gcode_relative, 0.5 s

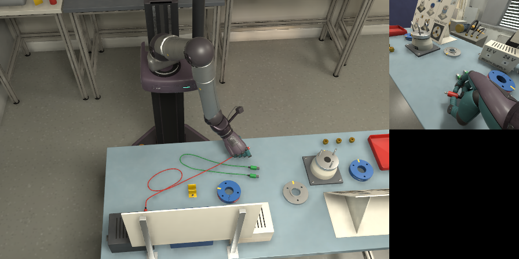R 389 330 26, -17 42 -89, 92 38 0, 1, tips 18 34 106, 19 57 107, 6 44 67, -10 40 59, -21 40 54. Base. Camera 1313 33 1471, -59 5 -81, 7 100 1

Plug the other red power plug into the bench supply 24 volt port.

G91 G1 X0.0 Y-0.1 Z4.5 A0.0 B0.0 C0.0 S0.0
M100 (middle) 0.0 1.0 -0.9
M100 (ring) -0.8 2.1 -0.3
M100 (little) 0.0 0.5 -1.3
